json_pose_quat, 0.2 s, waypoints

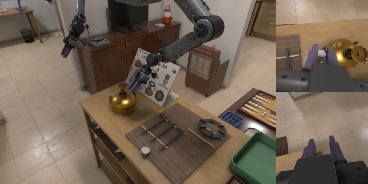R 412 -302 312, 64 -6 -76, -9 -100 0, 36. L 237 232 227, 61 -19 -77, -29 -96 0, 23. Base. Camera 759 955 854, -50 -64 -59, -78 63 -2
{"right": {"position": [0.412, -0.302, 0.312], "rotation": [0.016, 0.938, -0.044, 0.343], "gripper": 0.036}, "left": {"position": [0.237, 0.232, 0.227], "rotation": [0.052, 0.930, -0.139, 0.336], "gripper": 0.023}, "base": [0.000, 0.000, 0.000]}

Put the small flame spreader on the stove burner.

{"left": {"position": [0.232, 0.189, 0.236], "rotation": [0.080, 0.915, -0.217, 0.331], "gripper": 0.000}}
